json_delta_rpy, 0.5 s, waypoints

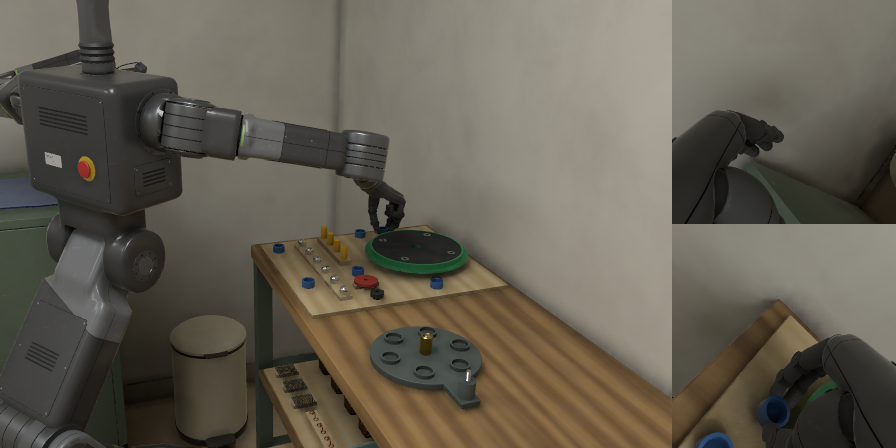R 569 -331 39, 0 0 -100, 90 -43 0, 21, tips 15 28 124, 24 65 125, 6 63 125, -10 42 57, -22 41 51. L 400 428 224, 0 0 -100, -85 -53 0, 96, tips 15 12 123, 21 -106 124, 4 -106 125, -13 -107 122, -28 -104 102. Base. Camera -909 -1147 668, 79 51 -35, 55 -83 3

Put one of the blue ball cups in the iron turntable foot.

{"right": {"position": {"x": -56.2, "y": -42.8, "z": 54.4}, "rotation": {"roll": -0.1, "pitch": -0.1, "yaw": -8.2}, "grip": 0.06, "thumb": {"thumb_x": 0.7, "thumb_y": 11.1, "thumb_z": -2.5}, "index": {"index_x": -0.9, "index_y": -5.9, "index_z": -1.5}, "middle": {"middle_x": -0.2, "middle_y": -4.1, "middle_z": -1.4}, "ring": {"ring_x": -0.2, "ring_y": 0.2, "ring_z": -0.2}, "little": {"little_x": 0.1, "little_y": 0.9, "little_z": -0.9}}, "left": {"position": {"x": 0.0, "y": 0.4, "z": -0.5}}, "base": {"forward": 0.1, "left": 0.0, "turn_left": 0.0}}
